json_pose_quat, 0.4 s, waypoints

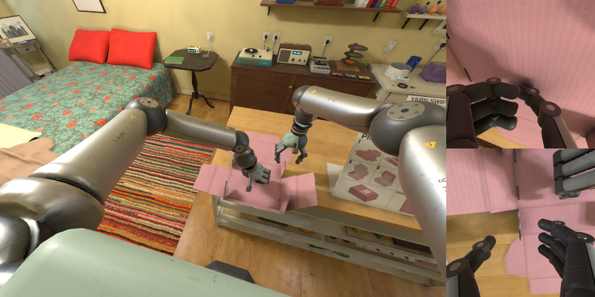R 639 -140 929, -15 2 -99, 0 100 2, 66, tips 0 -49 145, 23 35 147, 0 35 147, -23 35 147. L 560 -28 838, 25 -29 -92, 10 96 -27, 0, tips 0 -1 144, 23 -11 108, 0 -12 108, -23 -11 108. Base. Head 15 49. Camera 126 20 1527, 63 17 -76, 26 -97 0
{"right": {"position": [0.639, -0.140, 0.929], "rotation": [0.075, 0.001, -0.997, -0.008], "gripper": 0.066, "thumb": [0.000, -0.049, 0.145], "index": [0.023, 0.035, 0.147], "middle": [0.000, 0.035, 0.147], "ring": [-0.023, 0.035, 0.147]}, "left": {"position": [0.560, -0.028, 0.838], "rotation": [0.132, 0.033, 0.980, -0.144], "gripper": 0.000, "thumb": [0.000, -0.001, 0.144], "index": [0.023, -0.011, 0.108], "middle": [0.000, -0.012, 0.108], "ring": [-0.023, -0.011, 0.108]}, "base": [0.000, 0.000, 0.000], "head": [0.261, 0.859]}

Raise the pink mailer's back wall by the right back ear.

{"right": {"position": [0.641, -0.141, 0.919], "gripper": 0.038, "thumb": [0.000, -0.032, 0.145], "index": [0.023, 0.022, 0.147], "middle": [0.000, 0.023, 0.147], "ring": [-0.023, 0.022, 0.147]}, "left": {"position": [0.559, -0.025, 0.827], "rotation": [0.129, 0.033, 0.982, -0.136], "gripper": 0.016, "thumb": [0.000, 0.023, 0.153], "middle": [0.000, -0.011, 0.108]}}
